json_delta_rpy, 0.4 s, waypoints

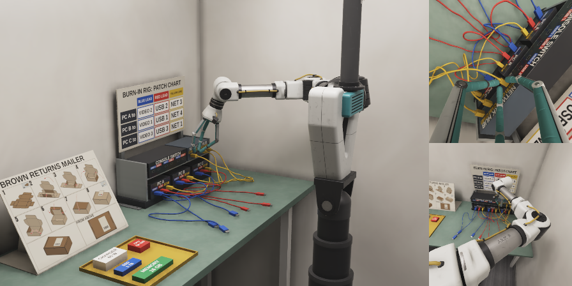R 717 -347 167, 35 11 -93, 92 13 36, 14, tips 0 -10 196, 17 9 202, -11 4 199. Base. Camera -509 1583 781, 50 -83 -25, -86 -51 0

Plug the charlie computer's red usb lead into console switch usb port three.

{"arm": {"position": {"x": -21.3, "y": -0.8, "z": 23.3}, "rotation": {"roll": -0.1, "pitch": 0.2, "yaw": 2.5}, "grip": 0.11, "thumb": {"thumb_x": 0.0, "thumb_y": -1.0, "thumb_z": 2.6}, "index": {"index_x": 2.1, "index_y": 2.1, "index_z": -2.2}, "middle": {"middle_x": -1.3, "middle_y": 3.6, "middle_z": 0.2}}, "base": {"forward": 0.0, "left": -0.1, "turn_left": 0.0}}
